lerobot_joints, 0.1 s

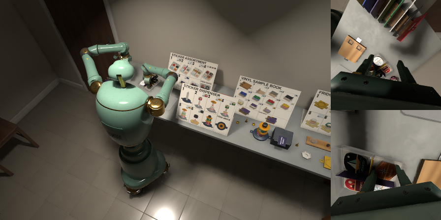R joints 99 0 -100 80 -119 95 -55, 479 61 23, 1 0 -100, -96 -28 -1, 51. L joints 135 48 -113 111 144 -105 27, 463 235 197, 1 2 -100, 90 45 2, 66. Torso joints 268. Base. Camera -712 -774 1455, 54 32 -78, 42 -90 -7
{"right_j1.pos": 98.9, "right_j2.pos": 0.2, "right_j3.pos": -100.0, "right_j4.pos": 79.8, "right_j5.pos": -119.0, "right_j6.pos": 95.3, "right_j7.pos": -55.1, "right_grip.pos": 47, "left_j1.pos": 134.7, "left_j2.pos": 48.4, "left_j3.pos": -112.6, "left_j4.pos": 110.6, "left_j5.pos": 143.9, "left_j6.pos": -105.2, "left_j7.pos": 26.7, "left_grip.pos": 60, "t1.pos": 267.7, "forward.pos": 0.0, "left.pos": 0.0, "turn_left.pos": 0.0}

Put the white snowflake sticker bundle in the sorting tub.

{"right_j1.pos": 98.2, "right_j2.pos": 0.0, "right_j3.pos": -100.3, "right_j4.pos": 79.3, "right_j5.pos": -119.2, "right_j6.pos": 94.8, "right_j7.pos": -55.1, "right_grip.pos": 38, "left_j1.pos": 134.6, "left_j2.pos": 48.3, "left_j3.pos": -112.6, "left_j4.pos": 110.4, "left_j5.pos": 143.9, "left_j6.pos": -105.2, "left_j7.pos": 26.6, "left_grip.pos": 60, "t1.pos": 267.7, "forward.pos": 0.0, "left.pos": 0.1, "turn_left.pos": 0.0}
